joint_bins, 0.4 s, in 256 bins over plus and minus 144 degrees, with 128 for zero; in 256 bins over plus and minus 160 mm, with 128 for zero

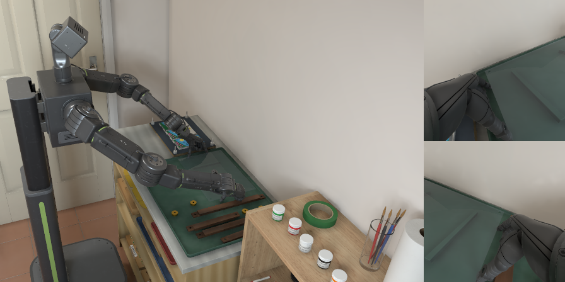R joints 57 52 -73 50 119 -38 -20, 621 -400 861, 0 42 -91, 100 1 0, 60, tips 10 -11 103, 10 87 104, 5 37 62, -8 34 55, -18 32 50. L joints 73 12 -103 69 40 -37 96, 617 -60 860, 1 -42 -91, -100 -2 0, 61, tips 9 11 103, 10 -89 103, 6 -37 62, -8 -34 56, -18 -33 50. Torso joints 766. Base. Camera -126 -1619 2000, 39 76 -52, 90 -43 6

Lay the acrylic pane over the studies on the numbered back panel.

132 132 125 137 122 128 138 192 130 129 128 130 129 128 128 128 128 128 128 128 128 128 128 133 132 128 134 132 126 127 188 131 127 128 130 128 129 128 128 128 128 128 128 128 128 128 128 128 128 128
